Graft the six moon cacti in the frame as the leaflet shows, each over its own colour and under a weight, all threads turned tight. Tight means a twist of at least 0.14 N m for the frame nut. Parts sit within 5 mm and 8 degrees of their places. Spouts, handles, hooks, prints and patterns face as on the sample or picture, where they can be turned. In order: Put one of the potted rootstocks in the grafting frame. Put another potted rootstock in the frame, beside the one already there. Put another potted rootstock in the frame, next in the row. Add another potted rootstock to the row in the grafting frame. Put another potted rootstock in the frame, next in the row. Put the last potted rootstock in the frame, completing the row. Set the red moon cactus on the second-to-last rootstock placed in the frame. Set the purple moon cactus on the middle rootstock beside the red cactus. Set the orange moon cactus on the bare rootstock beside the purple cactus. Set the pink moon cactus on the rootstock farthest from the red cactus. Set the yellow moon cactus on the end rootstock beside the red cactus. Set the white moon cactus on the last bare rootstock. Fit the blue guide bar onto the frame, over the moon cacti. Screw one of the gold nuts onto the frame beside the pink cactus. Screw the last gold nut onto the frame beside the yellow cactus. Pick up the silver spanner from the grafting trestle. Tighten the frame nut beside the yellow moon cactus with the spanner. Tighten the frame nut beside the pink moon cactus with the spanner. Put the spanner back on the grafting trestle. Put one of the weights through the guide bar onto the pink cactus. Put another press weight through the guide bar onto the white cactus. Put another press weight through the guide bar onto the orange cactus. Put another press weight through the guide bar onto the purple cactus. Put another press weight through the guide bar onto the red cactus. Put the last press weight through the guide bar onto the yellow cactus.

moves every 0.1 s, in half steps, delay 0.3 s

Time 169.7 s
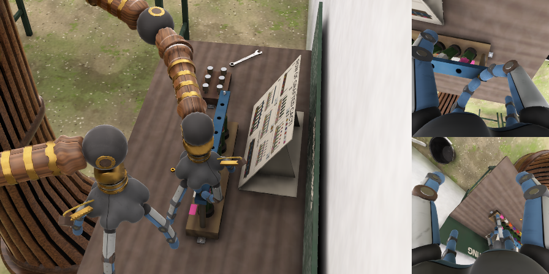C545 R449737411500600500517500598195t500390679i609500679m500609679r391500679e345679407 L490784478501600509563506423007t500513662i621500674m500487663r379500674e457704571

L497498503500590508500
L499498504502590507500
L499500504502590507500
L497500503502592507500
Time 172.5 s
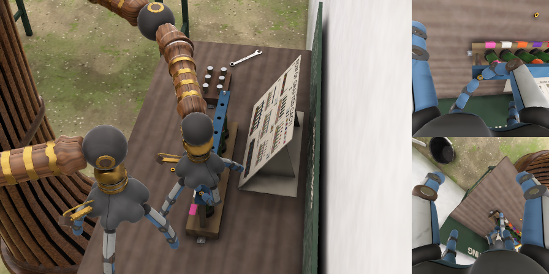C545 R449737411500600500517500598195t500390679i609500679m500609679r391500679e345679407 L490784478502600509442494581018t500518662i641500662m500481663r359500662e458701571

hold
hold
L497500503503498500500
L497500503503478497500
L494498503500450494500
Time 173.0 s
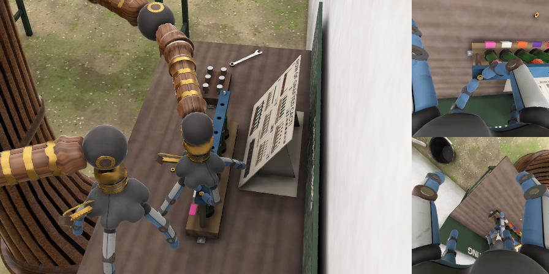C545 R449737411500600500517500598195t500390679i609500679m500609679r391500679e345679407 L490784478502600509442494581019t500519663i646500657m500481663r355500658e458701571

L497498506500428492500
L499498504498416490500
L497498503498410490500
L499496504498406490500e487512488
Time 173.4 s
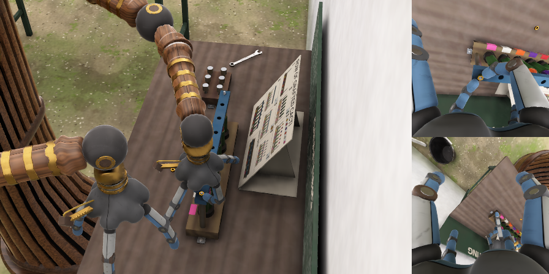C545 R449737411500600500517500598195t500390679i609500679m500609679r391500679e345679407 L490785478502599510423495563019t500519663i646500658m500481663r354500658e457701570

L499498504498404490500
L497498503497404489500
L496498504497406489500
L496498504498406490500
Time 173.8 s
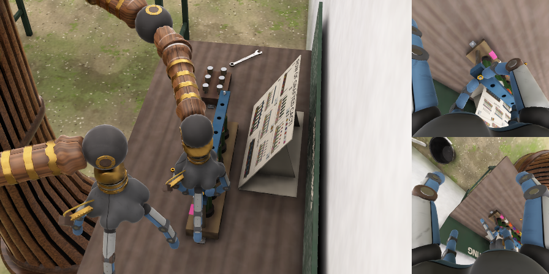C545 R449737411500600500517500598195t500390679i609500679m500609679r391500679e345678407 L491785478502599511401503489019t500519663i646500658m500481663r354500658e456702569

L499498504498406490500
L497498503498406490500
L496498504497406489500
L496498504497406489500
